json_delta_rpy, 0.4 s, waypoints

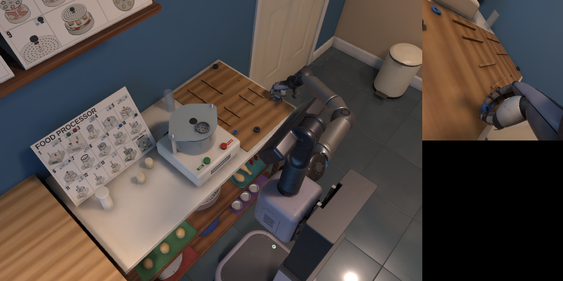R 443 -535 29, 0 1 -100, 97 26 0, 14, tips 12 25 105, 20 51 106, 5 52 105, -8 34 51. Base. Camera -143 554 1257, 41 -44 -80, -73 -69 0

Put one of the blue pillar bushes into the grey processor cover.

{"arm": {"position": {"x": -6.4, "y": 86.0, "z": 60.1}, "rotation": {"roll": -0.3, "pitch": 0.1, "yaw": 0.0}, "grip": 0.00, "thumb": {"thumb_x": 2.0, "thumb_y": 17.6, "thumb_z": -5.7}, "index": {"index_x": -1.6, "index_y": -8.6, "index_z": -2.8}, "middle": {"middle_x": 0.3, "middle_y": -7.2, "middle_z": -3.0}, "ring": {"ring_x": 0.0, "ring_y": 1.0, "ring_z": -3.1}}, "base": {"forward": -0.1, "left": 0.2, "turn_left": 0.0}}
